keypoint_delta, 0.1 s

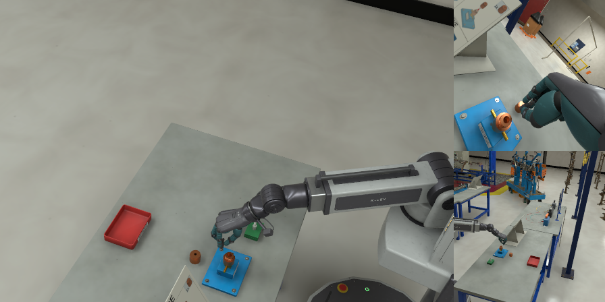R 102 1414 1043, -12 99 -1, -99 -12 -11, 6, tips 16 38 122, 23 59 122, 6 58 123, -8 28 66, -17 31 57. Camera 2378, 6 70 72, 100 -8 0

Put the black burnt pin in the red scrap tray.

R475502519460496499472492503t500510496i499496499m500494497r500500498l501500501
